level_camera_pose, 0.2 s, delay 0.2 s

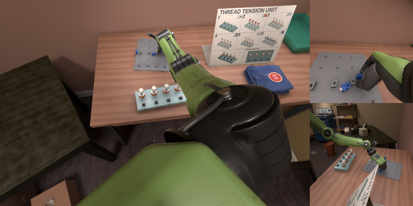R 38 647 733, -25 95 15, 51 0 86, 14, tips 15 26 124, 15 66 125, 6 44 74, -10 41 66. Base. Head -40 62. Camera 680, 0 88 47, 100 0 0
R509662433475595515551500586014t500500500i500500500m500500500r500500500 B500500500 E500500

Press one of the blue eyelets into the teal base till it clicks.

R510662433474595515551500586007t500505500i500496500
